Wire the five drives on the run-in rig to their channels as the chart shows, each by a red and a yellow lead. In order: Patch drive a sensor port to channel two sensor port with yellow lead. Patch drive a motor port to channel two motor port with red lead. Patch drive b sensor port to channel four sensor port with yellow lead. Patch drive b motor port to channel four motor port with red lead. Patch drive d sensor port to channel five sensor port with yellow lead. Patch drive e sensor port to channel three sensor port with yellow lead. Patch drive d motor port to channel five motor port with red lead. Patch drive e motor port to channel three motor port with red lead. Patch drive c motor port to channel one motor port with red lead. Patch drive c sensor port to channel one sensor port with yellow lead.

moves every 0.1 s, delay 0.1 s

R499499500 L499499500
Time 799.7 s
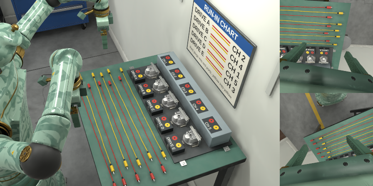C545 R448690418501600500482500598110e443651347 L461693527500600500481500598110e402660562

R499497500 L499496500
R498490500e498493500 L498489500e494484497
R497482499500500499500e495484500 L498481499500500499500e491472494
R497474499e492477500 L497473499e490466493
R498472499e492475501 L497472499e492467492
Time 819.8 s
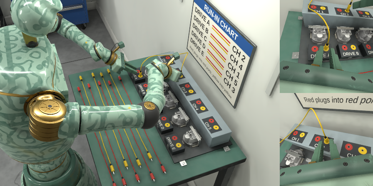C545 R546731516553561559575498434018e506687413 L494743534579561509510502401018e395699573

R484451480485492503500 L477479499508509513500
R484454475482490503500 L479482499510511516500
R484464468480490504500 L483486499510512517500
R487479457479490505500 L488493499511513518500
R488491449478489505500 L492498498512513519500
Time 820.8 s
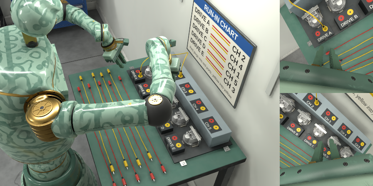C545 R533708475529593522593477472018e512657391 L480734533537592512460527412018e409685577

R490504440477489506500 L496502501512513519500
R490510442477489506500 L496503500512513519500
R491519445478489505500 L496505500512513519500
R491529448478489505500e499503490 L497508499512513519500
R492537450478490505500e500508493 L498510499512513518500
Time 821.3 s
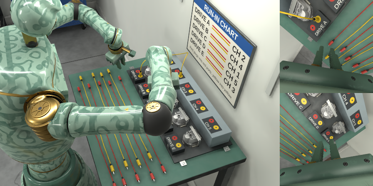C545 R528713445521597489598479501018e511653379 L478736533508596527432525431018e425681572

R492542452478490504500e501513495 L497511499512513518500
R492543452479490504500 L497510499511512518500
R491541454479490504500 L498510499511512517500
R492539456480490504500 L499509499511512516500
R494532465484492503500 L499508499509510513500
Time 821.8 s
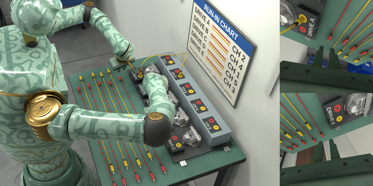C545 R524734420519588457597491525018e511660376 L477741533486588546412511453018e440679562

R496522475489494502500 L499505499506506510500
R497511486494497501500 L499502500503503505500
R498504494
hold
R500499500500500500500 L500500500500500500500
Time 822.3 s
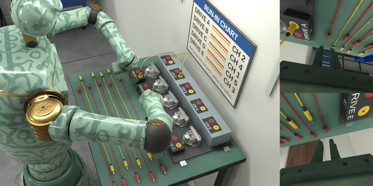C545 R523744408521580444594500534018e511666375 L476744532479580556407501464018e447679556

hold
hold
R500503499 L498503501
R501508497 L497508503
R502514494 L497514505
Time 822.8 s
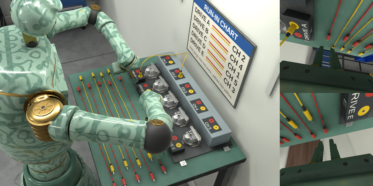C545 R523744408521580444594500534018e511666375 L476744533479580556407501464018e447679556

R504519491500499500500 L496520507
R504520491 L496521507
R502517494 L497518505
R501513497500499500500 L499514503499500500500
R500511499 L499512501
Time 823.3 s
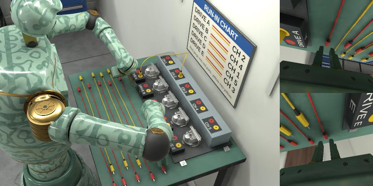C545 R525754405521580444594500535018e510674373 L475754536478580556407500464018e443688557

R500510500500500500500 L499510500500500500500
R499509500 L500509500
R500506500 L500507500
R500503500
R499501500
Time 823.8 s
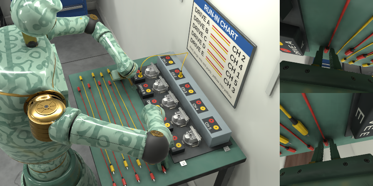C545 R525759405521580443594500535018e510677374 L475759536478580556407500463018e442692556

hold
R499500500500500500482 L500500499500500500482
hold
hold
hold
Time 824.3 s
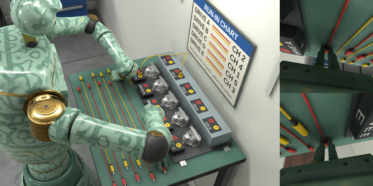C545 R525759405522580443594500535011e510677374 L475759536478580556407500463011e442692556

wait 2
R500496501 L499496500
R500491503501500500500 L500491500
R501481509503501500500 L500485501498498497500
R501471515506503499500 L500481501496496494500
R502462522511506498500 L500480502494493490500
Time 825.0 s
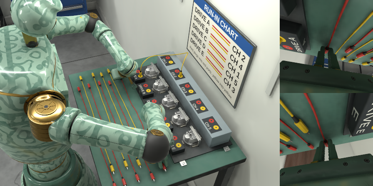C545 R525754407521581446594499534011e511672374 L475755536480581554408502462011e441688559

R503456527516509497500 L501481502492490487500
R503453531519510496500 L501482502490488484500
R503453535521511496500 L501482502488487482500
R504455538521511496500 L501483502488486481500
R505458542521511496500 L502484503488486481500
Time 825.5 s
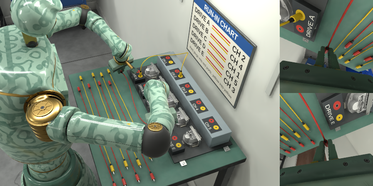C545 R527730423519594470598485516011e510660369 L476745537495593537420518443011e428685569

R505462547521511496500 L503485502488487481500
R506464550522511496500 L503485502488487482500
R506465551522511496500 L504484502489487482500
R506466552522511496500 L504484503489487481500
R507469553522511496500 L504486503488487481500
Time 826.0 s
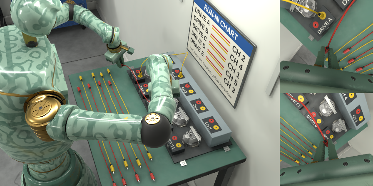C545 R529713446522597500597478491011e510655373 L477738538518596521442527423011e414684575

R507475554521511495500 L504489502488487481500
R507485557521510495500e504503525 L505494502488487482500
R508493560521510495500 L505499502489487482500
R508501562521510496500 L506503502489488482500
R508505562521510496500 L506505502489488482500
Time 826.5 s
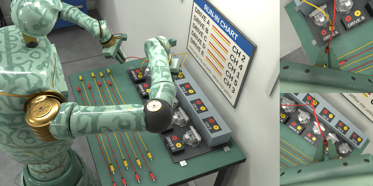C545 R533702478533589533590481462011e512657389 L480734540548587509475524406011e395684579

R508509561520510495500 L505506503489488483500
R507511558519510495500 L505507503490489484500
R506517551517508496500 L504506502491490485500
R505523542515507496500 L503505502492491487500
R504531531512506497500 L503504501494493490500
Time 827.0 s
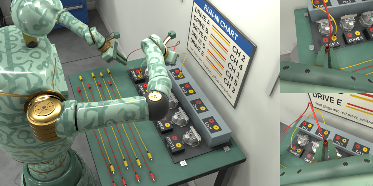C545 R536707505544574551582490444011e511667405 L483737541568573507498512401011e387686578

R503537524510505497500 L502504500495494492500
R502537519508504498500 L502504500496495494500
R501533516507503498500 L501503500497496494500
R501526512505502498500 L501502500498497495500
R500518507503502499500 L500501500498498497500
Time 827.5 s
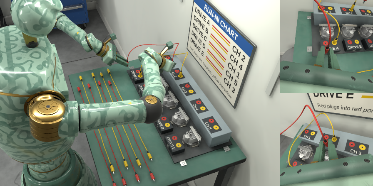C545 R538724519551562560577498436011e507684415 L484739542578562509510502400011e384689577

R499509503
hold
R500501499 L500500500
hold
hold
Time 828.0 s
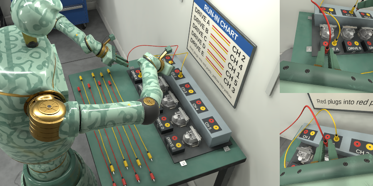C545 R538728521552561560576499435011e506686416 L484739542579561509511501401011e384689577

hold
hold
hold
hold
hold
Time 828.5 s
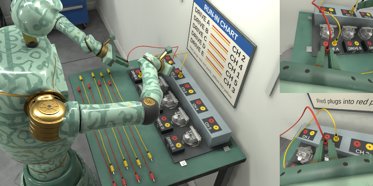C545 R538728521552561560576499435011e506686416 L484739542579561509511501401011e384689577

R503501504501500499500 L505501500
R508503509 L512503501
R514505515501500499500 L520505502500499499500
R517506518 L524507502
R515507517501500499500 L522507502
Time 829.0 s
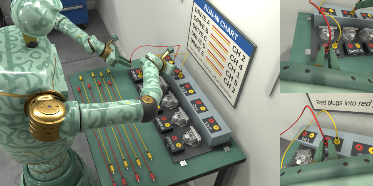C545 R541729524553560560576499435011e504686420 L489741542579560509511501401011e387692576

R512507514 L518508502500500499500e515507497
R507508508501500499500 L511508501
R503508503 L505508500
R501508501 L501507500
R500507500 L499507500
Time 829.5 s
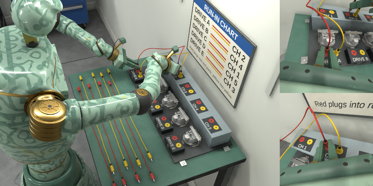C545 R547734530553558561576499435011e500687428 L497745543580559510512501401011e394697575

R499507500 L499507500
R499507499 L499508500
R500510500 L500510500
R501512500 L500512500
R501513500 L500514500
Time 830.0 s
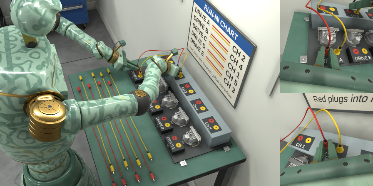C545 R547737530554557562576499435011e498690429 L497748543581558510511501401011e393699574

R501514500 L500514500
L500511500
hold
hold
R501504500 L500504500
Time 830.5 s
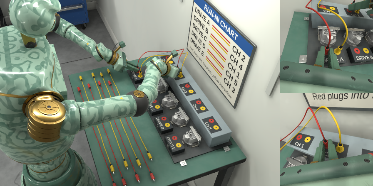C545 R547738530554556562576499435011e498690429 L497750543581557510512501401011e393700573

R500499500 L500499500
R500498500 L500498500
hold
hold
R500498499500500500510 L499497500500500500510
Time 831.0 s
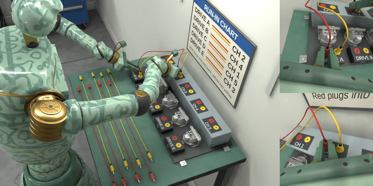C545 R547738530553558561576499435011e498690429 L497750543580560510512501401011e394699574

R500498499500500500507 L499497500500500500507
hold
hold
R499499499 L498499500
R497496496 L495497499
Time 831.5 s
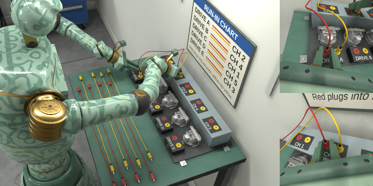C545 R547738530553559561576499435018e498689429 L497749543580560510512501401018e394698574

R493491492 L490492498
R489486488499499500500 L484487498501500501500
R486477484497498500500 L480484498502502503500
R485467482493496501500 L478481498504505506500
R484459481489494502500 L477480498506507510500
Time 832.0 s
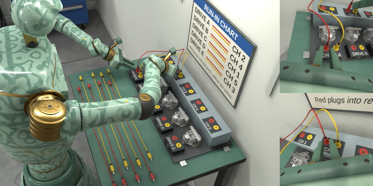C545 R543732526553559561576498436018e503687421 L491744543579561510511502401018e389694576

R484452480485492503500 L476479498508509513500
R483454476482491503500 L477481499509511515500
R483462469480490504500 L480485500510512517500
R483477461479490504500 L483492500510512518500
R484491453479489504500 L487498500511513518500
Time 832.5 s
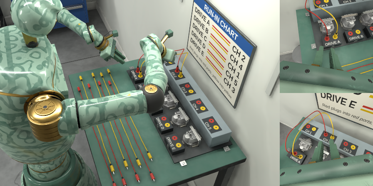C545 R535710513543576549585486449018e509668414 L479734542564576507492516402018e386682579

R484499447478489505500e504476476 L488501501512514519500
R484502444477489505500 L489502502512514520500
R484502443476489505500 L489501503512513520500
R484503443476489505500 L489502503512513520500
R485502444477489505500 L489502503512513520500
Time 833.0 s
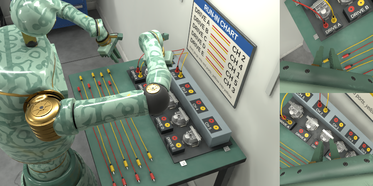C545 R526709484529593520594476476018e511654399 L472734543535593513459527413018e397681579

R485503443477488505500 L489501503512514520500
R485509445477489505500 L489502503512514520500
R485518447477489504500 L490505503512513519500
R486528450477489504500 L491508502512513519500
R487536453477490504500 L492510502512513519500
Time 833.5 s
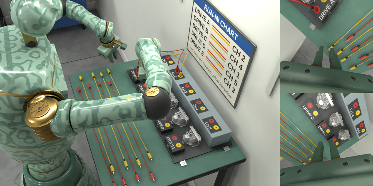C545 R520713458522597491597478502018e511650391 L467736544509596526434525430018e408681578

R487541455478490505500 L493511502512512519500
R487543455478490505500 L493511501512512518500
R487543455479490504500 L493510501511512518500
R488540458480490503500 L493509501510512517500
R490533465483491503500 L494508501509510514500
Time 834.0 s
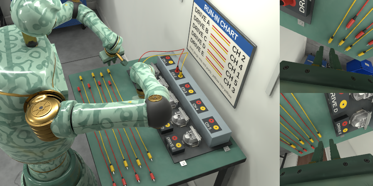C545 R514733435521589459596490527018e512658391 L463741545485588545414511451018e423680573

R493523476488494502500 L496505501507507510500
R496513486493497501500 L497503501504504506500
R497505494497499501500
hold
hold
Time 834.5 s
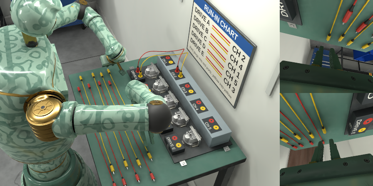C545 R511744423523580444593500537018e513665392 L461744546477580556408500462018e431680569

hold
hold
hold
L499499499
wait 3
R500504498 L498505502
R501509495 L497511505
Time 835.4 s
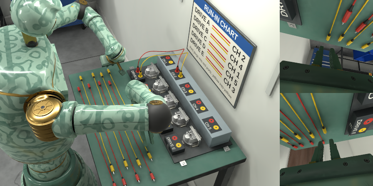C545 R511745423523580444593500537018e513665392 L461745546477580556408500462018e430680569

R502516492 L495517509
R502519492 L495520510500501500500
R502518493 L495520508
R501516496500499500500 L496517505
R500513498 L498513502
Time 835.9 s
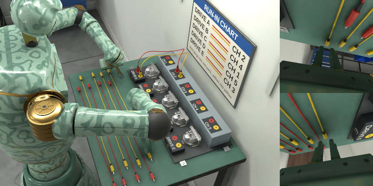C545 R512754420523580444593500537018e512672390 L459754550477580556407500462018e425688570

R499511499 L500511500
R499510500 L500510500
R500509500 L500509499
R500505500 L500505500
L500502500
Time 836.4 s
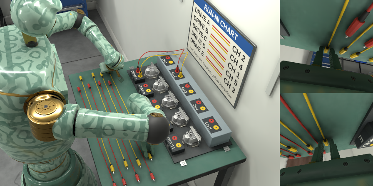C545 R512759419523580444593500538018e512676390 L459759550477580556407500462018e424692569

hold
R500500500
R500500500500500500482 L499501500499500500482
hold
L500501500500500500500
hold
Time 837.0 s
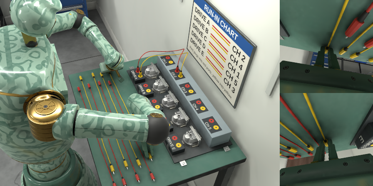C545 R512759419523580444593500538011e512676390 L459759550477580556407500463011e424692569

hold
hold
R501496501 L500497500
R502490502501501500500 L501492499499500499500
R504479503504503499500 L503484496498498497500
R505469505507505497500 L504478493496495494500
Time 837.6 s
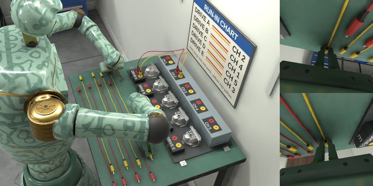C545 R512757420523580445593500537011e512675390 L459758550478580555407500463011e424691569

R508460507512508496500 L506476491493492489500
R511454510516511495500 L508477490490490485500
R513451511520513494500 L509477488489488483500
R514451512521514493500 L511478486488487482500
R516454514522514494500 L513479484487487481500
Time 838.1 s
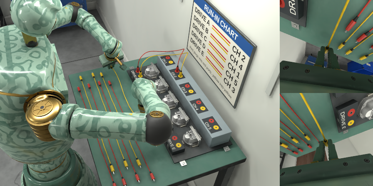C545 R518734425522591465597483517011e511658374 L464745545491591539417515446011e418684574

R518458516522514494500 L514480483487487481500
R520461518522514493500 L515481481487487481500
R521463518522514493500 L516481480488487481500
R522464519522515493500 L517481480488487481500
R522466519522514493500 L517482480487487481500
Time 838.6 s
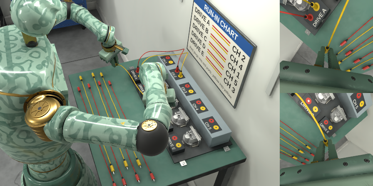C545 R527714433527596494595472486011e507653364 L471736536514597521438525426011e413683576

R523471521522514493500e496498491 L518485479487487481500
R524478522522514493500e498503494 L519490477487487481500
R527489523522514493500e500508497 L521497475487487481500
R528499524522514492500e502514500 L523501474487487480500
R528505525522514492500e504521503 L523505473488487480500
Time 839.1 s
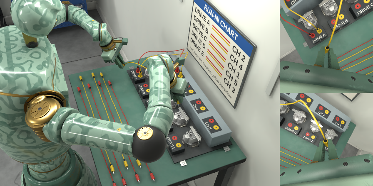C545 R539701444540589522584475452011e506654360 L481730525543590507467523409011e411687576

R527508526522514493500e504523503 L522507474488488481500
R525514523521513493500 L520508477489489482500
R522521520518511494500 L518508480490490484500
R517530516515509495500 L514510483492491487500
R513537512512507496500 L511512487494493490500
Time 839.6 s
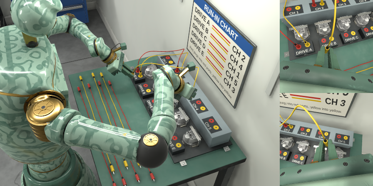C545 R554708457558570541565490425011e508668364 L493734512571570503495509401011e413703568

R509540509509506496500 L508512491495494492500
R506537507508505497500 L506511493496495493500
R504529506506504498500 L504508495497497495500
R502520503503502499500 L502505496498498496500
R500510502501501499500 L501502498499499498500
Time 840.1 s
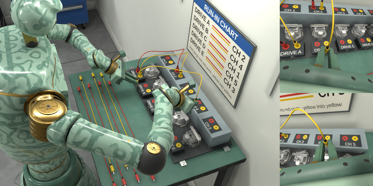C545 R559725462565561545558499418011e508681367 L497739508579561504504501400011e412710564

R499503501
hold
hold
hold
hold
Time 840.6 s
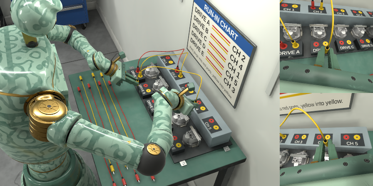C545 R559727462566560545557499418011e508682367 L498739507579561504505501400011e412711563

hold
R504501502 L505501501
R510503506 L511502501
R516505510 L518503501500500499500
R519507512 L522504501
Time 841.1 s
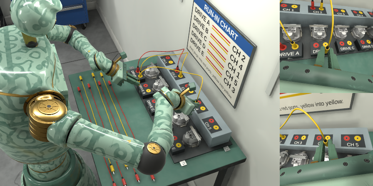C545 R561728464566560545557499418011e509682370 L501740508579561504505501400011e415711562

R519507512 L522506501
R516508510 L519506500500500499500
R510508506 L512506500
R505508503 L506507500
R502507501 L502507500
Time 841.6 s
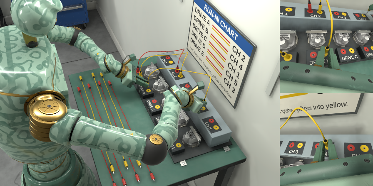C545 R569732469566560545557499418011e510683377 L510743508580559505505501400011e419711560

R500506500 L500507500
R499506500 L499506500
R499506500 L499506500
R500507500 L500507500
R500509499 L500510500
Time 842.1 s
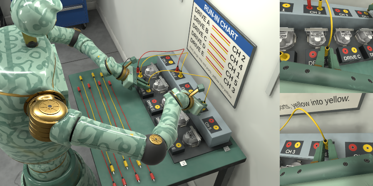C545 R570736469566560545557499418011e509685378 L510747508580559504505501400011e419712559

R500512499 L499512501
R501514500500500500500 L499513501
R501514500 L499513501
R501515500 L500514501
hold
